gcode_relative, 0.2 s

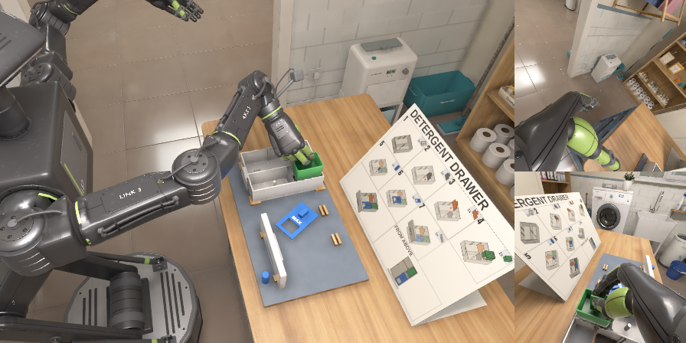R 641 -27 133, 51 -4 -86, -1 -100 4, 0, tips 15 40 124, 23 54 125, 7 54 125, -10 42 56, -22 42 51. L 430 431 308, 61 -59 -52, -43 -80 40, 96, tips 15 12 123, 21 -106 124, 4 -106 125, -13 -107 122, -28 -104 102. Base. Camera 348 -645 892, 16 61 -78, 97 -25 0

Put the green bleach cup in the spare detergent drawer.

T1 G91 G1 X0.2 Y0.0 Z-4.9
